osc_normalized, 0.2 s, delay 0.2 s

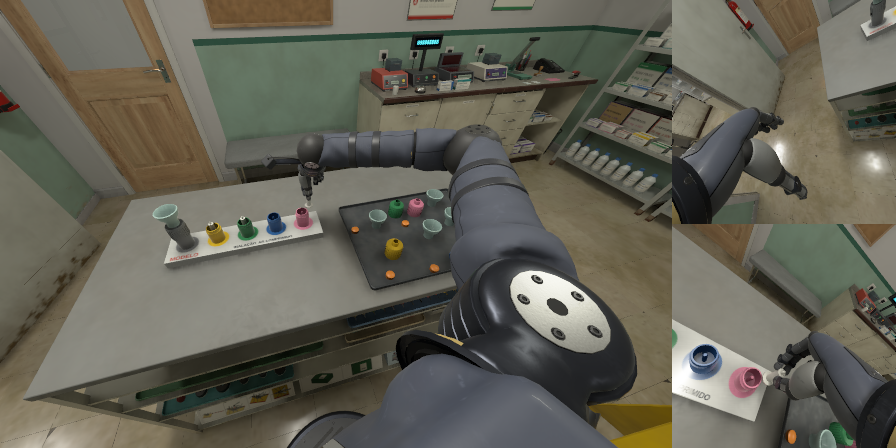R 610 -367 139, 0 0 -100, 88 -48 0, 7, tips 16 35 125, 24 57 126, 7 57 126, -10 41 61, -21 40 55. L 349 505 295, 0 0 -100, -100 0 0, 96, tips 15 12 123, 21 -106 124, 4 -106 125, -13 -107 122, -28 -104 102. Base. Head -41 45. Camera 112 -53 585, 54 -46 -70, -65 -76 0

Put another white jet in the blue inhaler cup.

[0.097, 0.232, 0.000, -0.004, -0.002, 0.034, 1.00, 0.000, 0.000, 0.000, 0.000, 0.000, 0.000, 0.000, 0.000, 0.000, 0.000, 0.000, 0.000, 0.000, 0.000, 0.000, 0.000, 0.000, 0.000, 0.000, 0.000, 0.000, -1.00, 0.000, 0.000, 0.000, 0.000, 0.000, 0.000, 0.000, 0.000, 0.000, 0.000, 0.000, 0.000, 0.000, 0.000, 0.000, 0.000, 0.000, 0.000, 0.000, 0.000]
